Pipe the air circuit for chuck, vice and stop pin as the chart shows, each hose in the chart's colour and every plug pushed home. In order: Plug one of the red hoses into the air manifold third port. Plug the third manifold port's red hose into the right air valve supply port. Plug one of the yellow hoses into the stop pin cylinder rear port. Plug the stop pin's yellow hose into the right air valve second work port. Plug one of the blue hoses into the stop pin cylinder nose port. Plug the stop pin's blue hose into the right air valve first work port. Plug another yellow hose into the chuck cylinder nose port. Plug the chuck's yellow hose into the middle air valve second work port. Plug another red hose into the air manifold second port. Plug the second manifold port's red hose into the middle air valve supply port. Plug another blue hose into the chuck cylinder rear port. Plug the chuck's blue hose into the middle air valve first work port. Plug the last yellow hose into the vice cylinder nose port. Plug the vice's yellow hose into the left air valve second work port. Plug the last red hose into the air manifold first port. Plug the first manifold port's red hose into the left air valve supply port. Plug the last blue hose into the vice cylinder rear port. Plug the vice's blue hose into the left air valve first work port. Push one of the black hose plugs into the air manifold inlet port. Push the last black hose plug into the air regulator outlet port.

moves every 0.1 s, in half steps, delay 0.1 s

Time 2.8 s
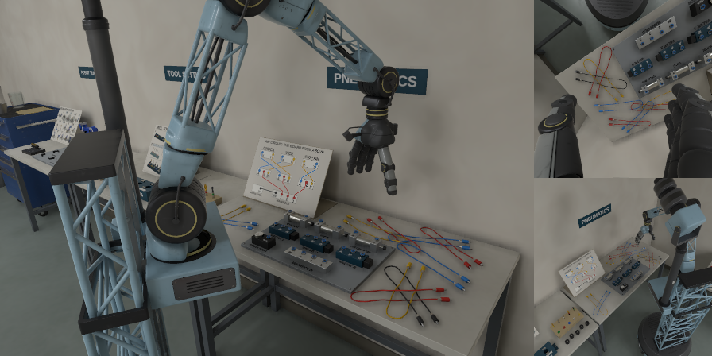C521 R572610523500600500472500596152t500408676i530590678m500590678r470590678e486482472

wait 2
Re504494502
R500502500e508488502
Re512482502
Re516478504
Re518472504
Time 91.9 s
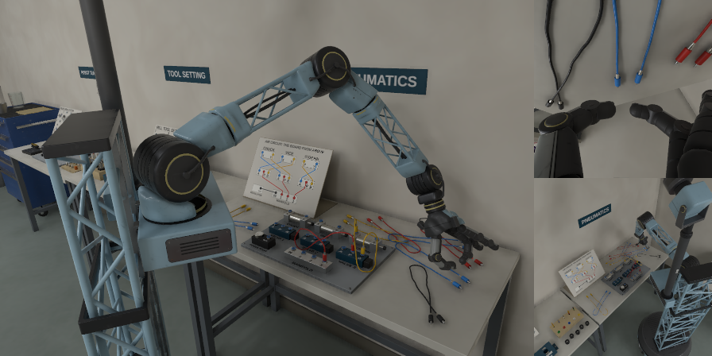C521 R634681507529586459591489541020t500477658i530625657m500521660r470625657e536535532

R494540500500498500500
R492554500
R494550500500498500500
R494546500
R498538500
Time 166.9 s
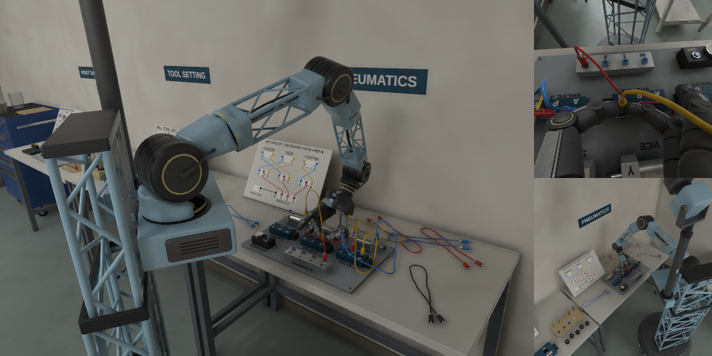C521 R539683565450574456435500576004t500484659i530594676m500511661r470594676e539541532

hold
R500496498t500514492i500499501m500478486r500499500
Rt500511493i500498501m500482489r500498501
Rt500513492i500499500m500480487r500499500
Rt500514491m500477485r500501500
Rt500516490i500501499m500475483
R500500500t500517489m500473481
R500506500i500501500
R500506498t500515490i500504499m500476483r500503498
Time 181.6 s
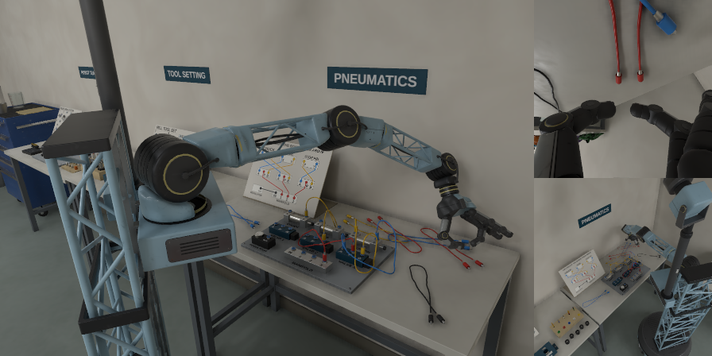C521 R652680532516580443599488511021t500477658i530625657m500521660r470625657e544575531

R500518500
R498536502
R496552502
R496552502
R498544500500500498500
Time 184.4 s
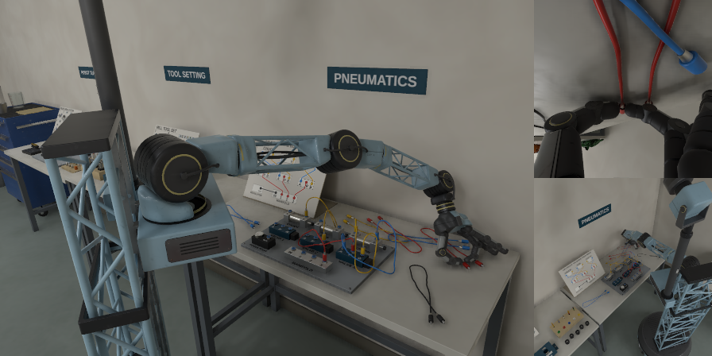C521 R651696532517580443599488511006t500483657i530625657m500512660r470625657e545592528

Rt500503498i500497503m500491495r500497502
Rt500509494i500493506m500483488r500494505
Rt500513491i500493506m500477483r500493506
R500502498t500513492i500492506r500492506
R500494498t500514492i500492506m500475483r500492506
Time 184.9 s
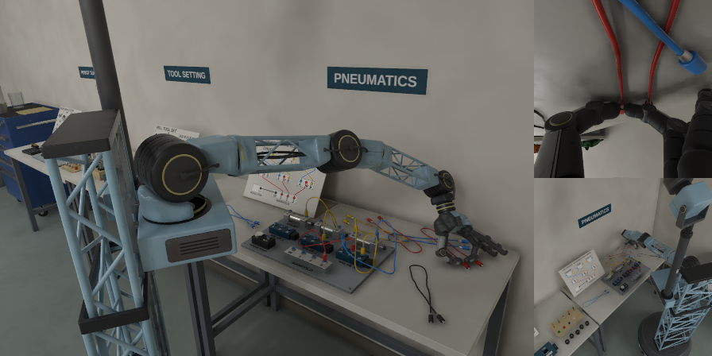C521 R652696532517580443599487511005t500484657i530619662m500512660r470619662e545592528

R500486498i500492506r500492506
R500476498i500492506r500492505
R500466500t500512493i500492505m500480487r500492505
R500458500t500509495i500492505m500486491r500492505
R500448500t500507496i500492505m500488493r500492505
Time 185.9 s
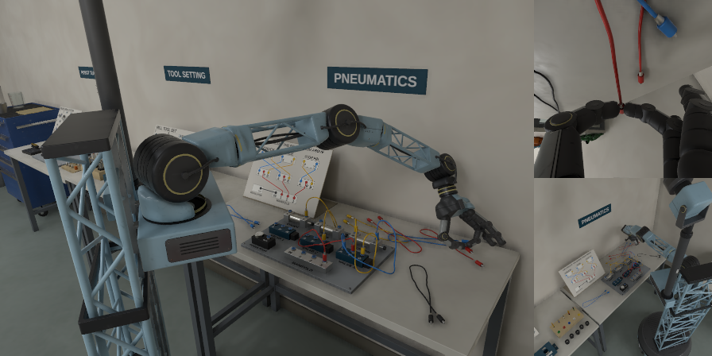C521 R652681532517580443599487511005t500483658i530600675m500511660r470597675e544574532

hold
Rt500508495i500498501r500498501
R500500500
R500478506506504498500e494476508
R500436516518510494500e486422514
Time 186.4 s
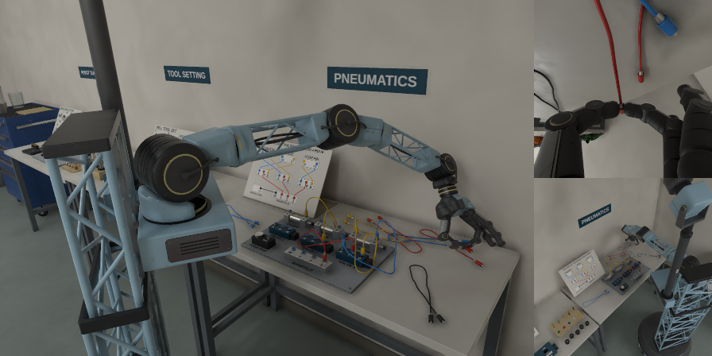C521 R652681532517580443599487511005t500483658i530597676m500511660r470594676e543573533

R500396526528514490500i500499500m500488493e486374508
R498386532534516488500t500510494m500485491
R500384536534516486500t500511493i500499500m500483490
R500388538536518486500t500513492m500481488
R498388540536518486500t500514491m500479486
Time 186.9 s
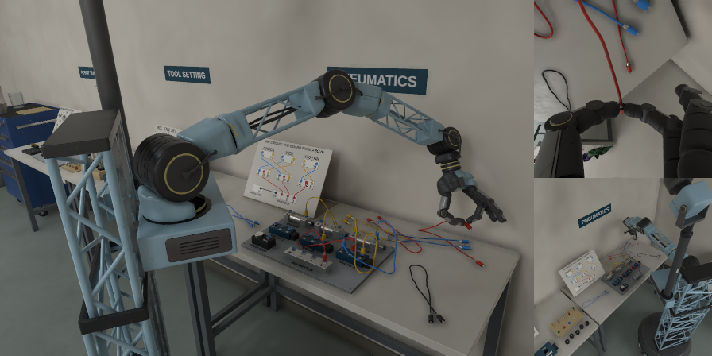C521 R652656540520590462597476494005t500483658i530595676m500511660r470594676e538541532

R498390536536516486500t500513492m500481488
R496392532534516486500t500512492i500499500m500482488r500499500
R494392528536516486500t500513492m500481488
R492392522536516486500t500510494i500498501m500486492r500498501
R490392516536516484500t500509495m500488493
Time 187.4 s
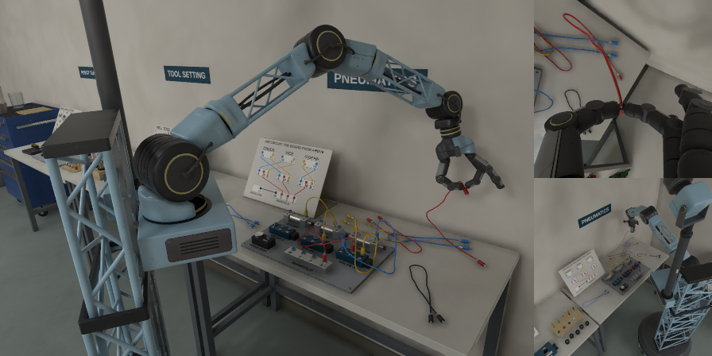C521 R651629549529595487591469472005t500483658i530593676m500511660r470593677e530512525

R486392518536518484500t500508495m500489494r500500501
R482392518536518486500i500501500r500501500
R480390514534516486500
R480390512534516486500m500488493r500501499
R480390514534516486500m500489494
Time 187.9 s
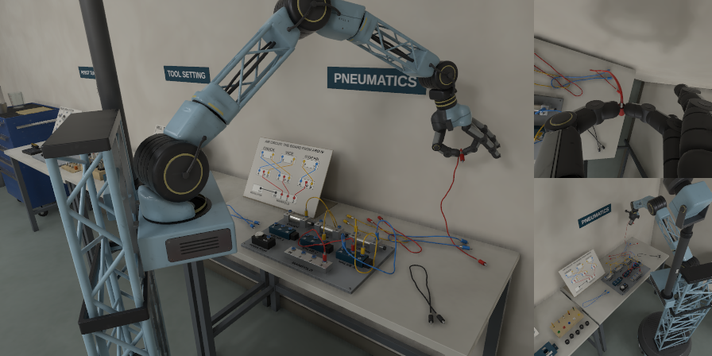C521 R648602554542590510580469449005t500483658i530594677m500511661r470593677e517489514

R482390516536518486500
R484390516536518486500
R488388516536518486500
R488388516534518488500
R490392510532518488500
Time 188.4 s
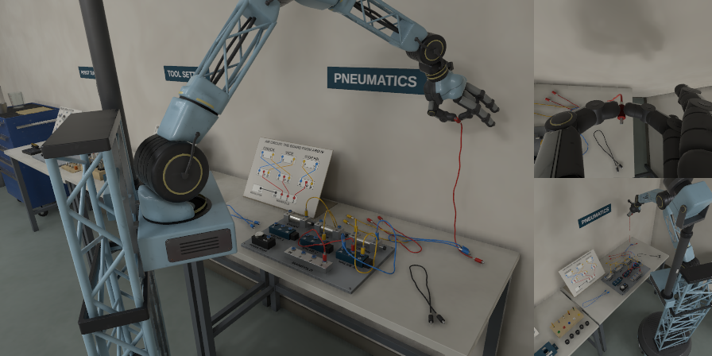C521 R644573558556578528567478429005t500483658i530594677m500511661r470594676e504473502

R488400502530518490500
R484408492528516490500
R478418482526516492500t500508495m500488493
R470426470526518494500m500489493
R462436458524520496500
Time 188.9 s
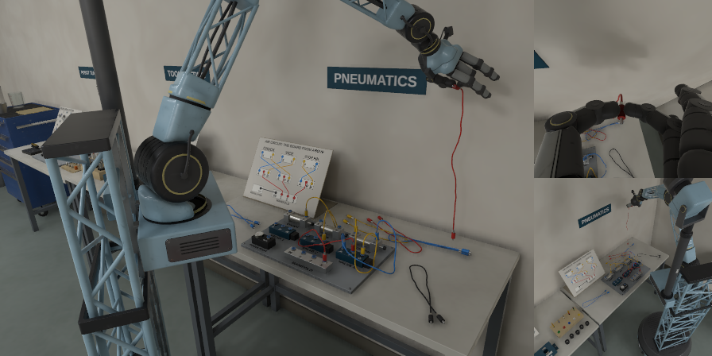C521 R640549557567565536554492416005t500483658i530594677m500511661r470594676e491462492

R456448446524520498500t500509494i500501499m500486492
R450460440522520500500t500511493m500484490
R448474434522522502500t500510494i500500499m500485491
R446484434520522504500m500484490
R446492432520524504500t500512492m500482488
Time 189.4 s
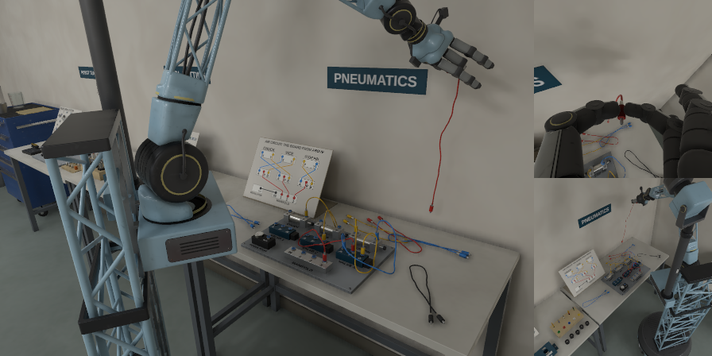C521 R628538543574557536537509408005t500483658i530594676m500511661r470594676e475454480

R448500432518524504500t500513491m500480486
R446508432518524504500t500515490m500478485
R446518432518526506500m500476484
R448530430518526508500
R452550438518526510500
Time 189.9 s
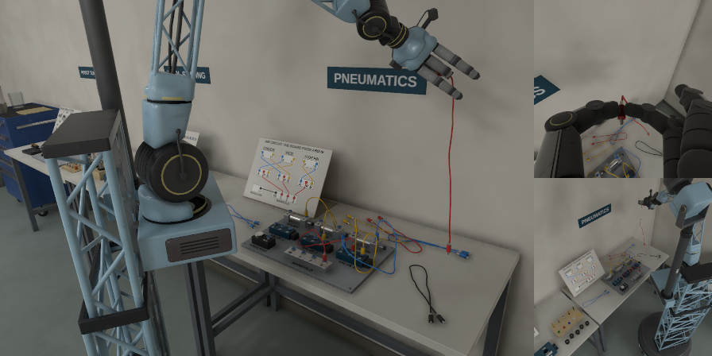C521 R614539526579554528516526405005t500483658i530594676m500511661r470594676e461450472

R458574442516530512500
R470598460516530514500
R484614484514526516500
R496622500512524516500
R500624510510524516500
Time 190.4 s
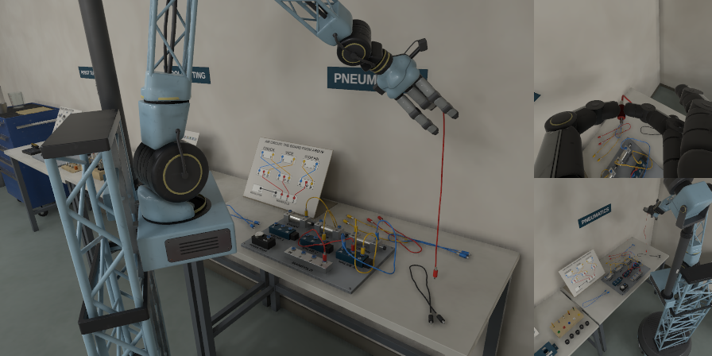C521 R606561516578560518490540409005t500483658i530594676m500511661r470594676e466451475

R496596512506520512500
R496550508
hold
Rt500514491i500500501m500479486
Rt500511493i500499501m500483490r500498501
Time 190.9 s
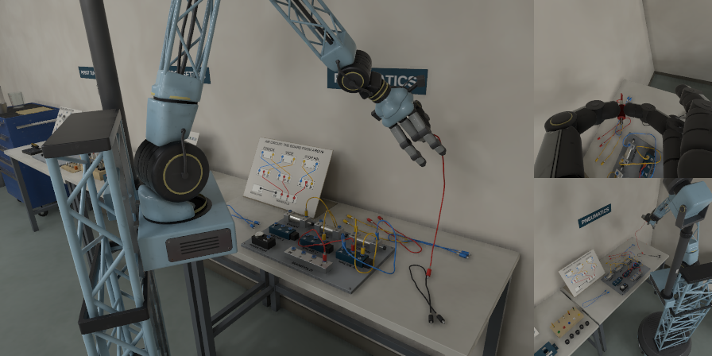C521 R606576518576564512477543413005t500483658i530594676m500511661r470594676e473453481

R502500502500500502500t500508495i500497502m500489493r500497501
Ri500498501r500498501
R498506500502502502500i500499500r500501500
R494544506504508506500i500501499
R488588514506518510500
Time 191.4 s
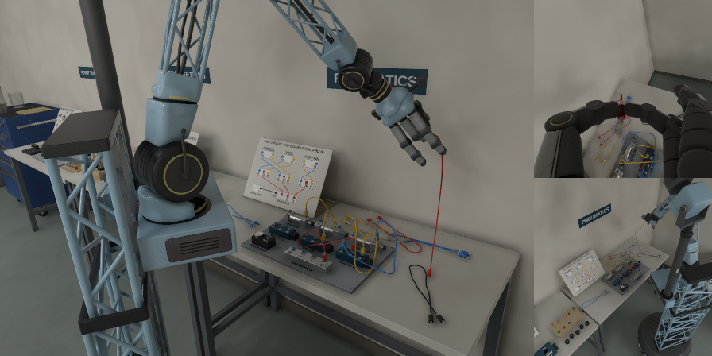C521 R605577518575565512476543413005t500483658i530592677m500511661r470593677e475454483

R480614518506522514500i500502499m500488493
R468612520504522514500t500510494m500485491
R446598518502520514500t500511493m500483490
R426586520500520514500t500513492m500481488
R412576522498518514500t500514491m500479486
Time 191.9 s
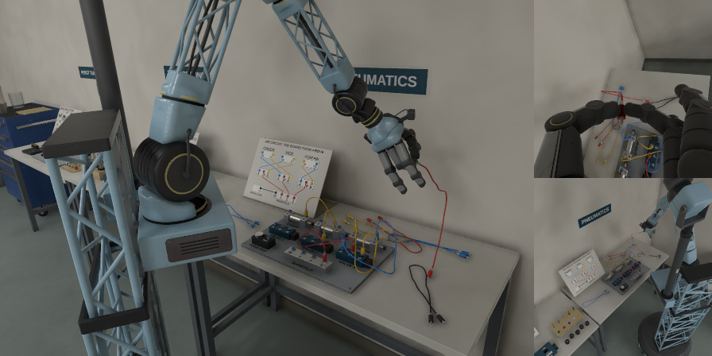C521 R597603523568573502456543421005t500483658i530594676m500511661r470594677e485461496

R406570522498516514500t500515490m500477484
R402566520496512514500e486514550
R400562522494512512500
R398558524490510510500
R398560522488510510500
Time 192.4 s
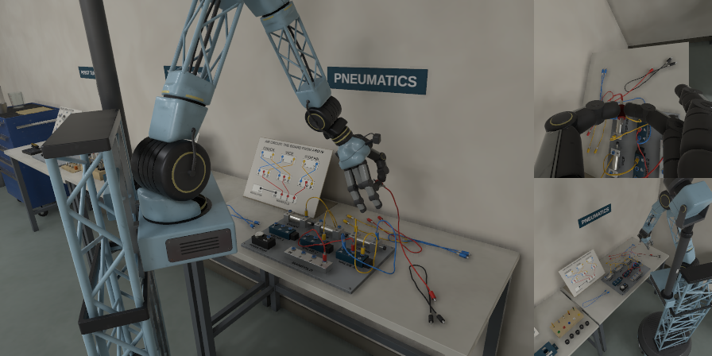C521 R573620528560580492442535426005t500483658i530594676m500511661r470594677e482464509

R402562518488508512500
R402566518486508510500
R406570520482506508500
R408576520480506508500
R418584518478508508500
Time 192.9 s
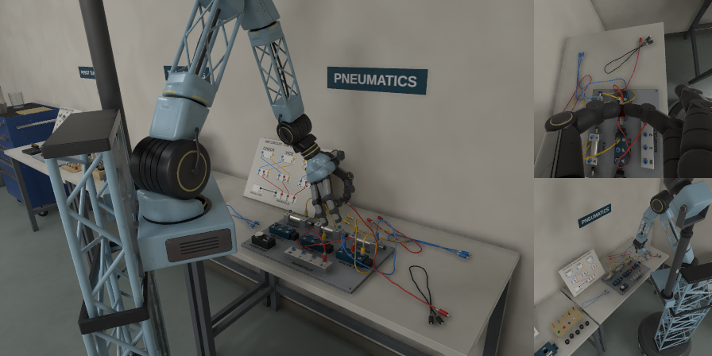C521 R548637533553582478436521427005t500483658i530594676m500511661r470594677e481473525

R428590518478510506500t500514491m500479486
R444596518478512502500t500515490m500477484
R458598514480514500500
R472594510480514502500m500478485e522604588
R480590508482512502500m500477484e522600574
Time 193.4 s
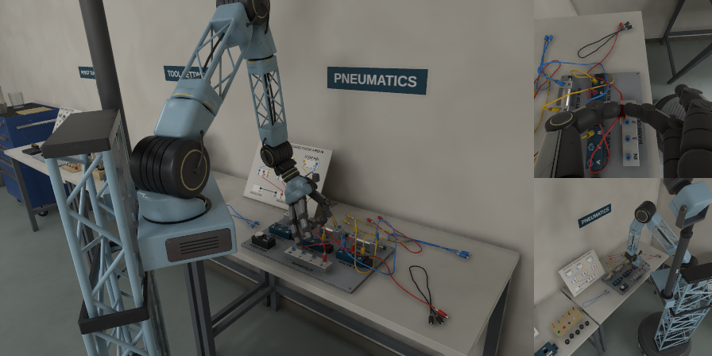C521 R532660537547578458428506431005t500483658i530594676m500511661r470594677e486496549

R488578506488508502500
R494564502t500512492i500499501m500482488r500498500
R500538498t500510494i500498501m500484490r500498501
R500516498500500500500t500509495m500486492
Rt500508496i500499500m500487493r500501500
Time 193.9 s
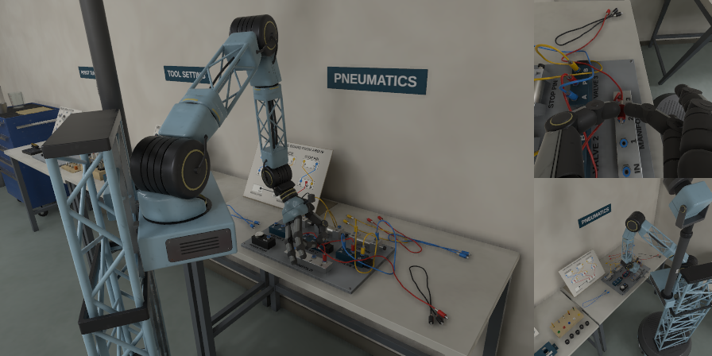C521 R530676537544574450424500434005t500483658i530593677m500511661r470593677e489510558

Ri500501500
hold
R500490498
R502462496498498500500
R508432490496496502500
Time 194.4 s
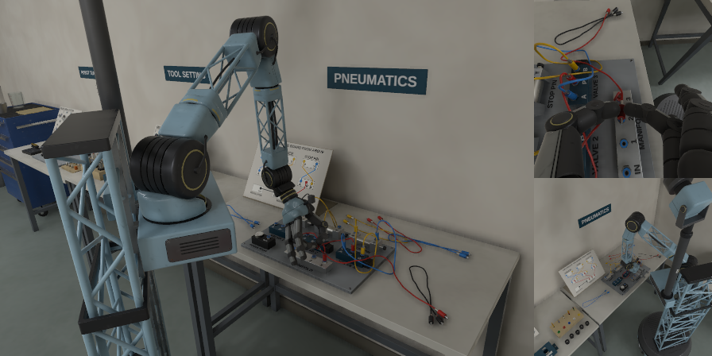C521 R530675538544574450424500434005t500483659i530594677m500511661r470593677e489508556

R520412476494496504500t500509495i500501499m500486492r500501499
R536416458492494504500t500510494m500484490
R554438436490494504500t500512493m500482488
R568464422490492504500t500513492m500479486e524474462
R576484414490494502500t500515491m500477485r500501500
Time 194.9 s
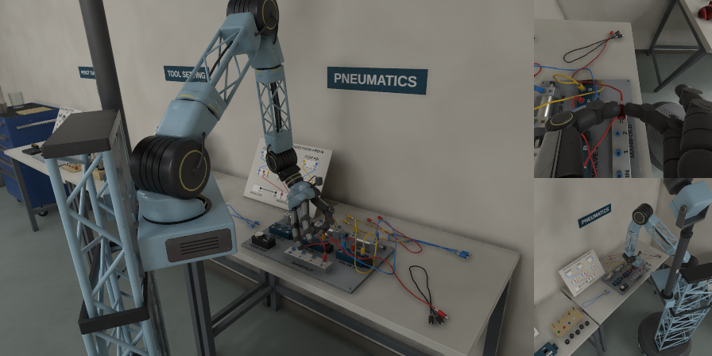C521 R538657528544573448428494431004t500483659i530594676m500511661r470594676e492493543

R576494412490494502500t500516490m500475483
R574504412490492502500m500475482
R576514412490492502500
R572532418492492502500
R564550428496492500500
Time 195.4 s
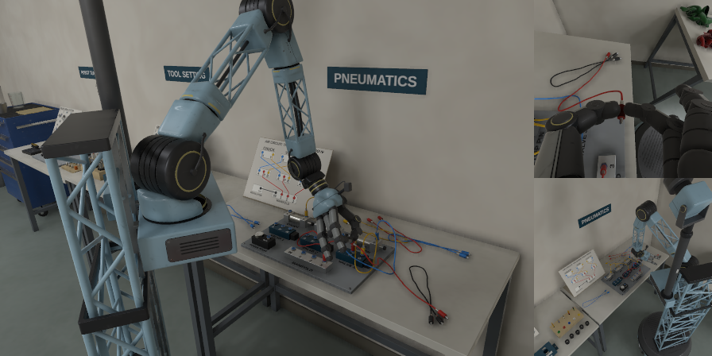C521 R558657505546569444433486427004t500483659i530595676m500511661r470595676e503497539

R548578444500492500500
R532596464500492498500e542598544
R520606480500492498500e538610548
R510602490e532606542
R504588494502496500500e528590530
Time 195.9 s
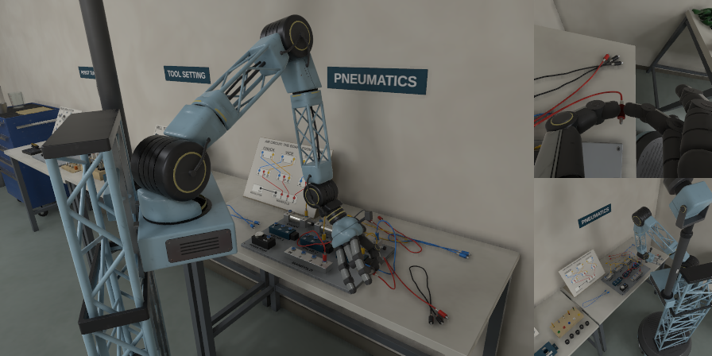C521 R567678494549569446437485423004t500483659i530595676m500511661r470595676e515520547

R502570498502496500500
R500550500
R500536500m500475483
R500524500t500515491i500499501m500477485r500499500
R500516502t500509495m500485492
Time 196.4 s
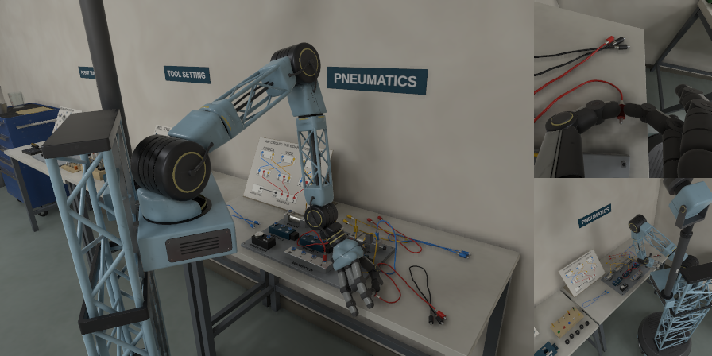C521 R568693493550569447439485422004t500483659i530595676m500511661r470595676e519533551

Rt500502499i500499500m500496498r500501500
Rt500499500i500500499m500501500r500501500
Ri500501499
Rt500498500m500502500
Rt500498500i500505498m500503500r500503498
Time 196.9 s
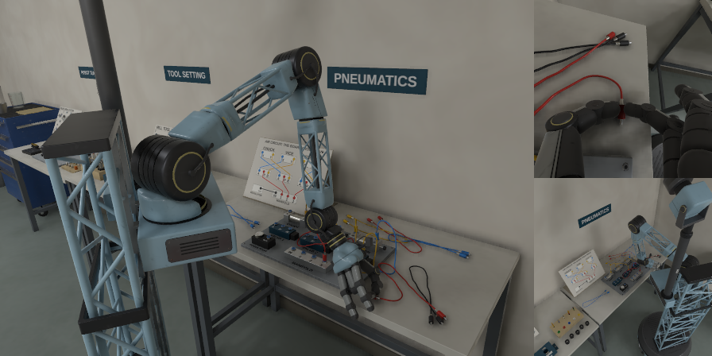C521 R568694494550569448439485422005t500483659i530594676m500512661r470595676e519534551

Rt500496499i500512495m500506499r500512494
Rt500494499i500519489m500508499r500517491
Ri500519488m500507499r500519488
Rt500497500i500516489r500514490
Rt500499500i500512491r500511491
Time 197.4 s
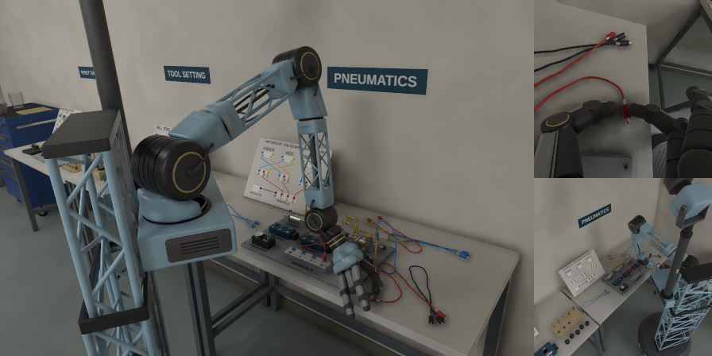C521 R568694494550569448439485422019t500477658i530614665m500520660r470613667e519534551

Ri500508494r500509493
R500500500504500504500r500506495
R498504500514502512500i500502498r500504497
R496506500524504522500
R498506498528506528500r500502498
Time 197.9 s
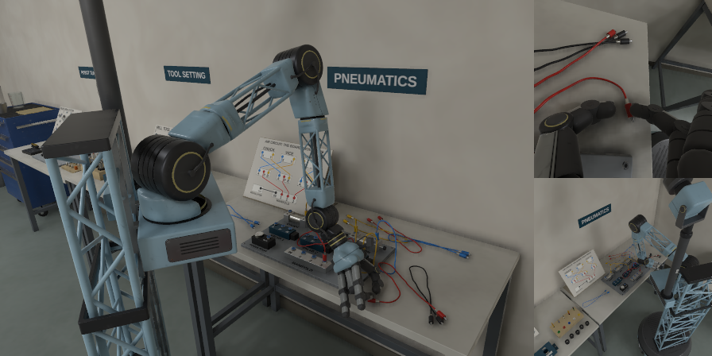C521 R568695494546574451439487422020t500477658i530624658m500520659r470623659e522528545

R500504498530504530500i500501499
R500504498532504528500m500502502
R500506496532504528500m500503503r500503497
R502506496532504528500r500503497
R502506498532502528500
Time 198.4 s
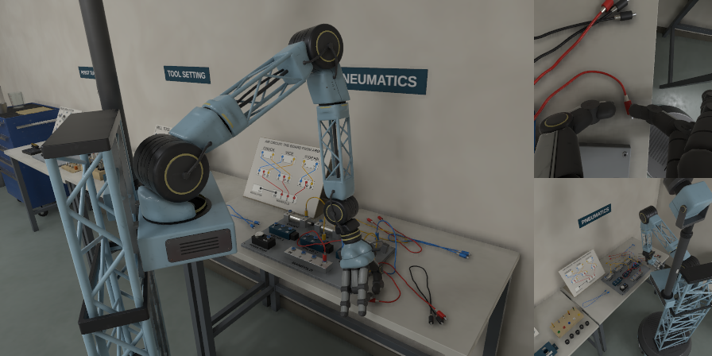C521 R567695494525592471438492422019t500477658i530625657m500519657r470622659e533516523

R502506496534502528500m500505505
R502506496534502528500
R502506496532500528500m500506506
R502506498530500530500e530512452
R504506498526500534500m500507507
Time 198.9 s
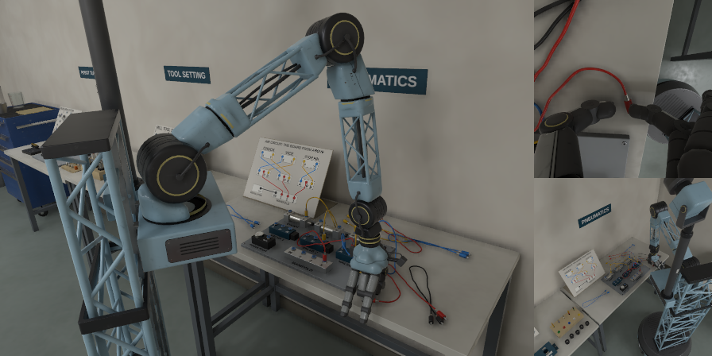C521 R567695494502600497438499421019t500477658i530625657m500519658r470622659e541514506

R504508496522502538500m500507507
R504508498518502538500m500508507
R502510498518502538500m500506505
R502502496520502538500m500498498
R502500494520502538500m500496496
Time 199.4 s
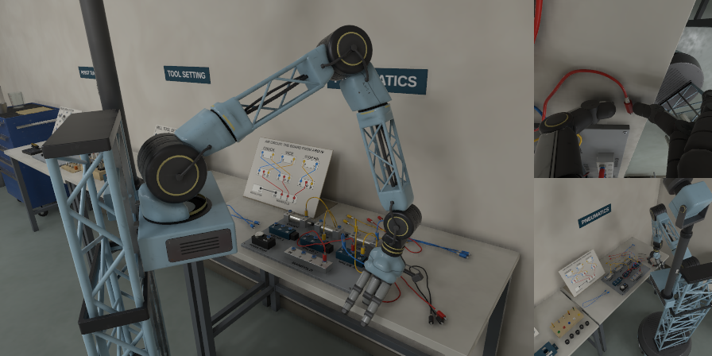C521 R567696494472595515438494422026t500477658i530625657m500526665r470622659e548525505

R502502496520504538500m500495496
R504502498516504532500m500497497
R502500498512502520500
R500500500
R498502500502500502500
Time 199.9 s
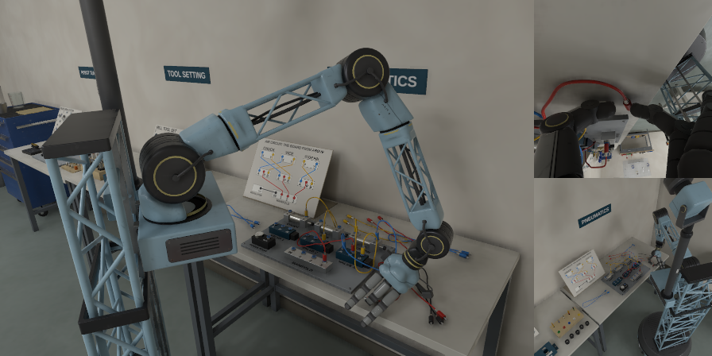C521 R567695494450583527439489422021t500477658i530625657m500521660r470622659e554535498

hold
R500500500
hold
R500500498500492500500
R500502496500482500500
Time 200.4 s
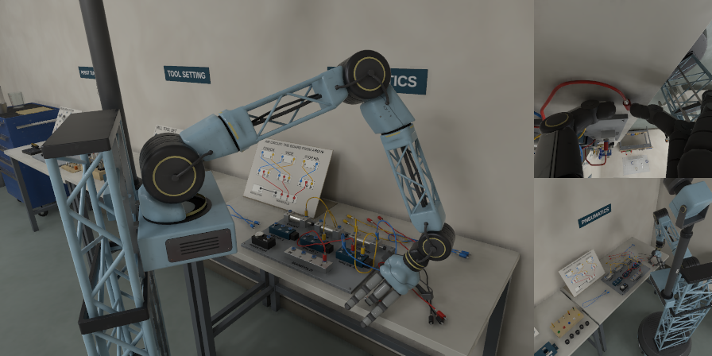C521 R567695494450582527439489422021t500477658i530625657m500521660r470622659e554535498

R500504496500476500500
R500504494500474500500
R500504492500474500500
R498506492500474500500
R496506494498480500500
